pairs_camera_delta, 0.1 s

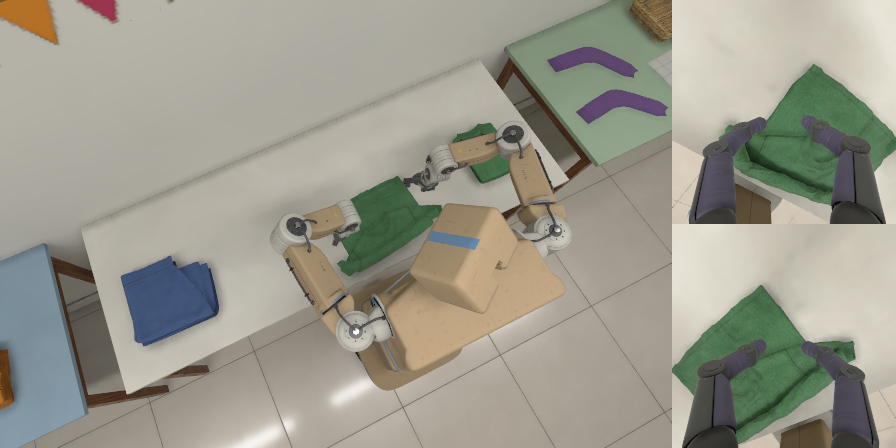R 306 -142 1514, -9 11 99, 97 21 7, 41, tips 0 -29 146, 0 28 146. L 12 27 1463, -9 10 99, 36 -92 13, 41, tips 0 29 146, 0 -28 146. Base. Camera 1512, -2 -33 -94

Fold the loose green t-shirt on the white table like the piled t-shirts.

R: position x=-14 y=-8 z=+3 rotation rx=+2.9 ry=-1.1 rz=-7.1 grip=+1 thumb thumb_x=+0 thumb_y=+0 thumb_z=+0 index index_x=+0 index_y=+0 index_z=+0 | L: position x=-1 y=-18 z=+6 rotation rx=+1.4 ry=-0.4 rz=+8.3 grip=+1 thumb thumb_x=+0 thumb_y=+0 thumb_z=+0 index index_x=+0 index_y=+0 index_z=+0 | base forward=+0 left=+0 turn_left=+0.0
